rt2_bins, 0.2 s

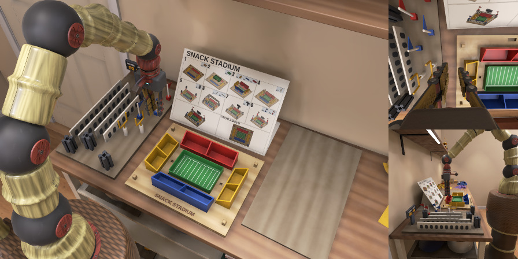R 579 88 167, 0 0 -100, 6 -100 0, 22. Base. Camera -94 -490 1085, 55 34 -76, 51 -86 -1

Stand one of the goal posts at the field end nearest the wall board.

0 129 128 128 128 128 128 213 127 161 128
